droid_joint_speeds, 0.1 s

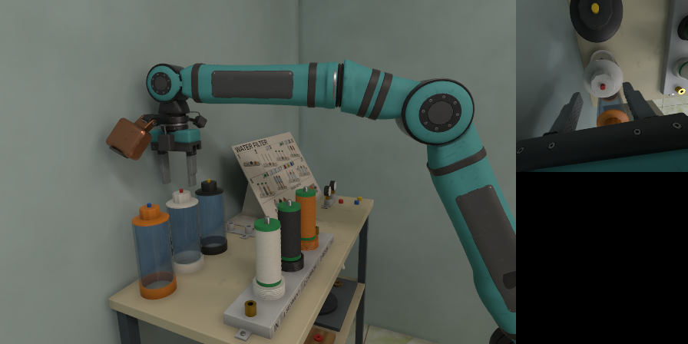R joints -27 20 67 0 93 -80, 768 368 228, 0 0 -100, -95 -31 0, 63. Camera 119 827 421, 64 -74 -23, -76 -65 -3

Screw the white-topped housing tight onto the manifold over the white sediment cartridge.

[0.00, -0.02, 0.16, 0.00, -0.15, 0.00, 0.43]
